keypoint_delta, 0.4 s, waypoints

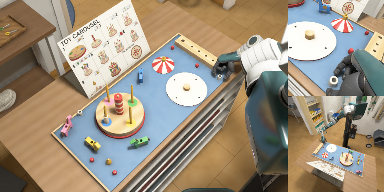R 375 1158 914, -16 93 -34, -89 1 45, 20, tips 15 23 125, 15 71 125, 7 44 74, -10 40 66, -21 39 59. Base. Camera 1193, 1 83 56, 100 -1 0

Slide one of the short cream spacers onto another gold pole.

R500504500496500502504500498t500504500i500497500m500500500l500500500 B500500500
